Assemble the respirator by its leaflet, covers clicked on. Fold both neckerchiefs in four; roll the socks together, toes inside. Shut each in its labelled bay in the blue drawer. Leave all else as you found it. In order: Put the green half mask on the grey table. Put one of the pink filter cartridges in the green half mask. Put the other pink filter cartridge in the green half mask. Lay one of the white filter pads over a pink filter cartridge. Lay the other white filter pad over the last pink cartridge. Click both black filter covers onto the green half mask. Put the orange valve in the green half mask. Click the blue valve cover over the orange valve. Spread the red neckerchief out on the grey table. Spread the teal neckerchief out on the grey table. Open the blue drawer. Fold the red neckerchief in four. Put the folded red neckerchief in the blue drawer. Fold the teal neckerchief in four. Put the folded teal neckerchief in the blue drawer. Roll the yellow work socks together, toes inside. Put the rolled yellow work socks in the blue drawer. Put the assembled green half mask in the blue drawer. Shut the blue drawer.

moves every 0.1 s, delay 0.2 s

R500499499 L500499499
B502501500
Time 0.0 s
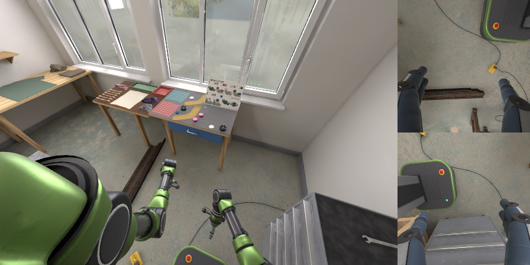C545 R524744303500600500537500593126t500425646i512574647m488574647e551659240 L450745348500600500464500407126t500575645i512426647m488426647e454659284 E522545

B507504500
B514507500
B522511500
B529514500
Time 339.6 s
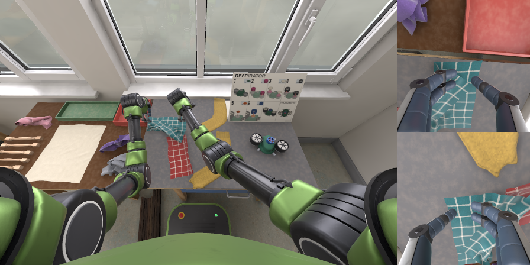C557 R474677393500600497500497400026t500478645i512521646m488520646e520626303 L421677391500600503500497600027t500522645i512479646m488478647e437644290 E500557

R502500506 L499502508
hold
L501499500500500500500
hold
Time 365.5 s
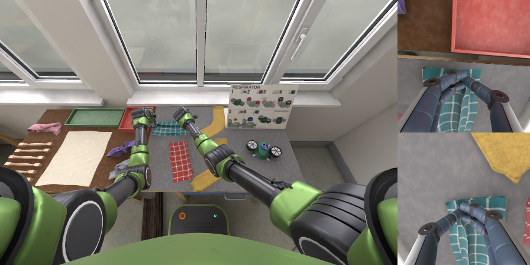C558 R477702395500599512498512401000t500492644i512504645m488504645e520629298 L422702396500599512502488599000t500507643i512495645m488494645e436645286 E500557

R501500505507500500500t500492501i500509501m500510501 L501501505507500500500t500508501i500492501m500492501
R501499507505500500500t500497500i500503500m500504500 L501500508505500500500t500502500
R501499510504500500500 L501500510504500500500
R501499513504500500500m500499500 L501499512503500500500
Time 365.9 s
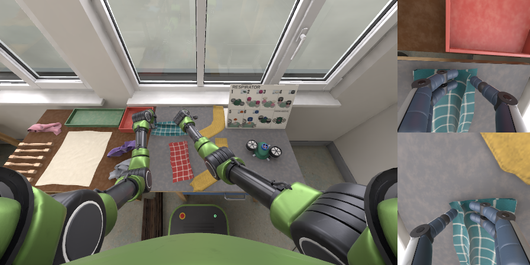C558 R478703398500598520498520402022t500480645i512519647m488519646e521631297 L422703398500598520502480598022t500520645i512481647m488481647e437646284 E500557

R501499513504500500500 L501498514503500500500
R501497513 L501497514503500500500
R501495512503500500500 L501495513504500500500
R502489510503500500500 L501489509
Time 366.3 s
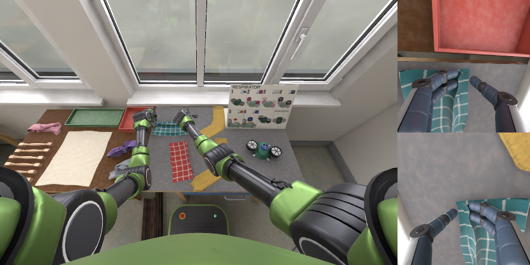C558 R477703403501597524498524403022t500480645i512519646m488519646e519627301 L422703403500597524502476597022t500520645i512481647m488481647e436645287 E500557

R502481506503500500500 L501481506503500500500
R502468499 L501468498
R501461492 L501460492502500500500
R501468490 L501467491
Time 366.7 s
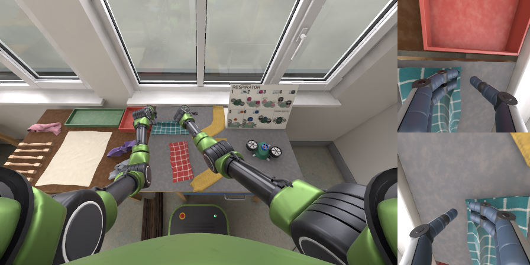C558 R478698405501596527498527404022t500480645i512519646m488518646e520627300 L422698405500596527502473596022t500520645i512481647m488481647e436644288 E500557

R501481493
hold
hold
hold
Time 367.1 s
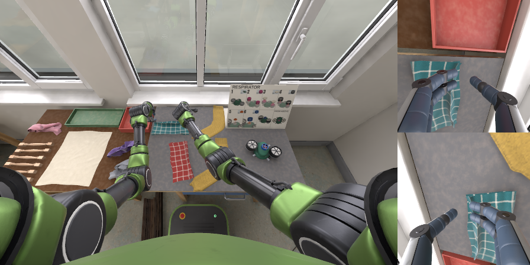C558 R478690404501596527498527404022t500480645i512519646m488518646e521631297 L422690404500596528502472596022t500520645i512481647m488481647e436646286 E500557

hold
L501498498 B498499500
R501499498 B492495500
B484490501
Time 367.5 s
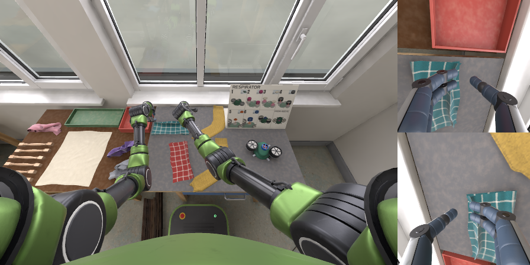C558 R478690403501596527498527404022t500480645i512519646m488518646e521631297 L423690403500596528502472596022t500520645i512481647m488481647e437646285 E500557

B475484501
B466479501
B459474501
B454471501
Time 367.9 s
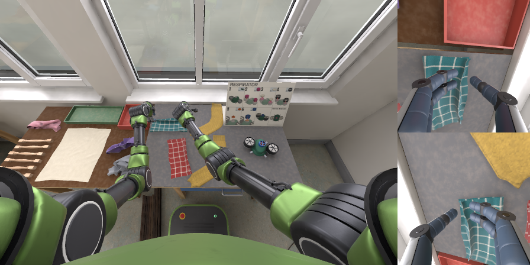C558 R480690399500596527500527404022t500480645i512519646m488518646e526631292 L424690398500596527500473596022t500520645i512481647m488481647e441646279 E500557

B450468501
B446466501
B444464501
B443463501
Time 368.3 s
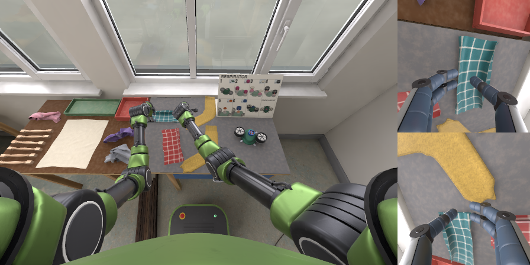C557 R484687395501596527499527404022t500480645i512519646m488518646e528629289 L428687395500596528501472596022t500520645i512481647m488481647e443643277 E500557

B443464501
B445466501
B449468501
B454470501
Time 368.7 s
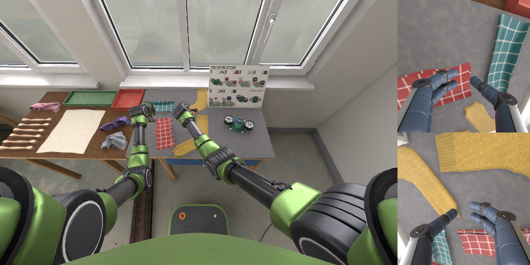C558 R475691399500596527500527404022t500480645i512519646m488518646e520633294 L420691398500596528500472596022t500520645i512481647m488481647e436647281 E500557

B460474501
B467479501
B474484501
B482489500
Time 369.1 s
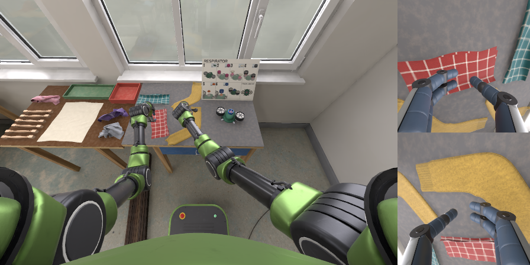C558 R481691401500596527500527404022t500480645i512519646m488518646e526633296 L425691400500596528500472596022t500520645i512481647m488481647e441647283 E500557

B491494500
hold
hold
hold
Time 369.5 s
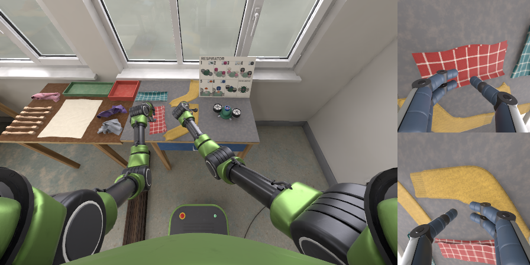C557 R479694405501596527498527404022t500480645i512519646m488518646e522635299 L423694405500596528502472596022t500520645i512481647m488481647e438650288 E500557

hold
hold
hold
hold
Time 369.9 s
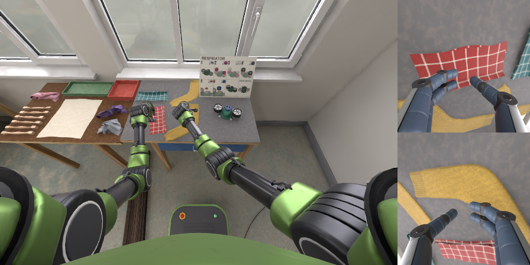C557 R477689404500596527500527404022t500480645i512519646m488518646e522631298 L422689403500596528501472596022t500520645i512481647m488481647e437646286 E500557

hold
hold
hold
hold
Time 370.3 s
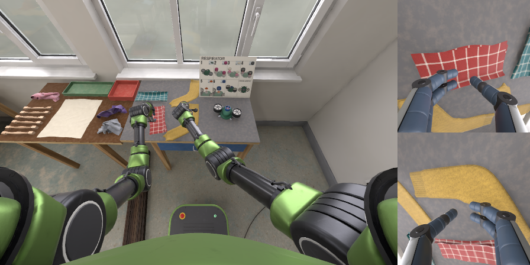C557 R477690405500596527500527404022t500480645i512519646m488518646e521631299 L421690404500596528501472596022t500520645i512481647m488481647e437646286 E500557

R506499488503500500500t500495500i500506500m500506500
R512500476506500500500
R519501461509500500500
R524501451512501500500t500498500
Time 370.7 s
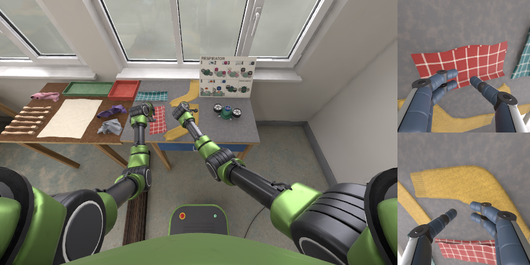C557 R478690402500595530500530405029t500476645i512522646m488522646e523635295 L421690404500596528501472596022t500520645i512481647m488481647e437646286 E500557

R527501444514501500500
R529502440515501500500
R529504439515501500500
R529507439516501500500
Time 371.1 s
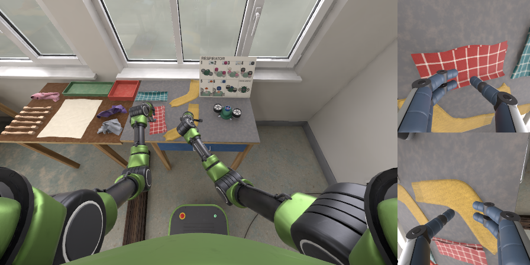C557 R486690385500590544499544410033t500475645i512525646m488524646e535649273 L421690404500596528501472596022t500520645i512481647m488481647e437646286 E500557

R528514440518501499500
R527522443520501499500
R524531447522500499500
R521538451523500499500
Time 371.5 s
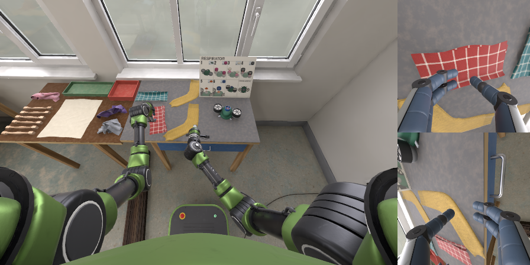C557 R496694366502579561498561421033t500474645i512525646m488524646e549656251 L421690404500596528501472596022t500520645i512481647m488481647e437646287 E500557

R518546457523499499500
R516551464522499500500
R512552476519499500500
R509549486515499500500
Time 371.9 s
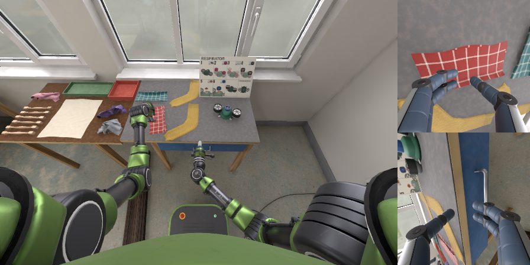C558 R501711350503561579498579439033t500474645i512525646m488524646e557658240 L420692403500596528501472596022t500520645i512481647m488481647e435648286 E500557

R506541494511499500500
R504532497508499500500
R502519498
R501509499
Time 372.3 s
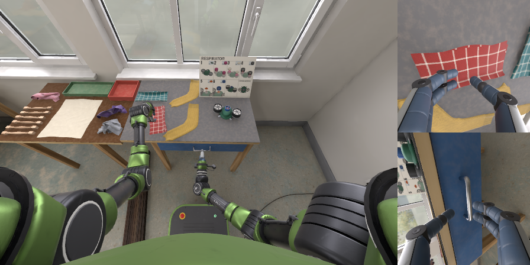C558 R504726347502548588499588452033t500474645i512525646m488524646e552658245 L420692404500596528501472596022t500520645i512481647m488481647e435648286 E500557

hold
hold
hold
R500502504
R500504509
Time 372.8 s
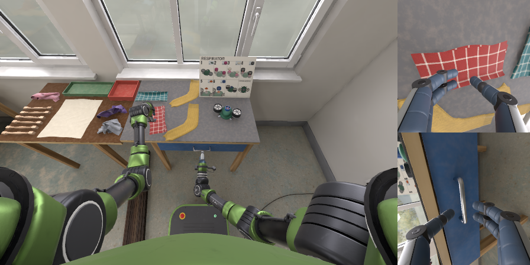C557 R505725348502547588499588453033t500474645i512525646m488524646e551656248 L421690404500596528501472596022t500520645i512481647m488481647e437646287 E500557

R500507516
R501510521
R500511524
R500511523
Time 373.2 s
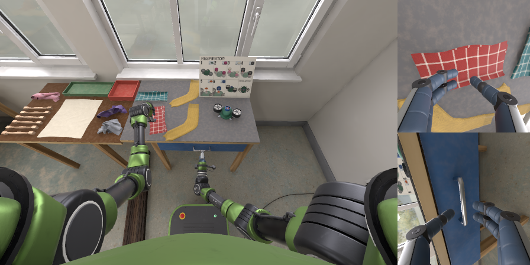C558 R504730351502547588499588453033t500474645i512525646m488524646e545658252 L420692403500596528501472596022t500520645i512481647m488481647e435648286 E500557

R500509519
R500506514
R500503508
R501501503
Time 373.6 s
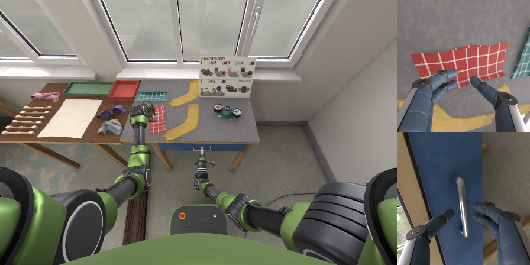C557 R505731359502547588499588453033t500474645i512525646m488524646e539653262 L421690404500596528501472596022t500520645i512481647m488481647e437646287 E500557

hold
hold
hold
Rt500504500i500496500m500496500
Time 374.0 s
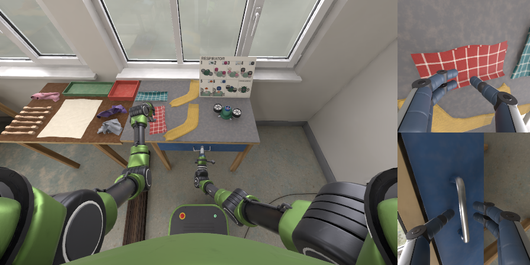C557 R505732361502547588499588453033t500474645i512525646m488524646e538653263 L421690404500596528501472596022t500520645i512481647m488481647e437646287 E500557

Rt500505500i500495500m500495500
Rt500505500
Rt500505500i500495500m500495500
Rt500505500i500495500m500495500
Rt500505500i500495500m500495500
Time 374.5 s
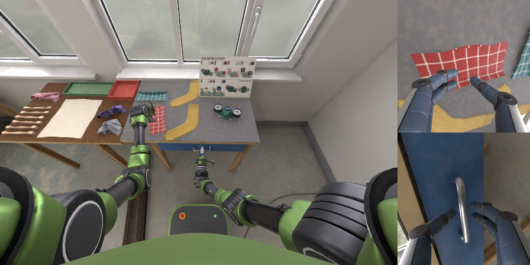C557 R505732361502547588499588453024t500479645i512520646m488520646e538653263 L421690404500596528501472596022t500520645i512481647m488481647e437646287 E500557

Rt500505500i500495500m500495500
Rt500505500i500495500m500495500
Rt500505500i500495500m500495500
Rt500505500i500495500m500495500
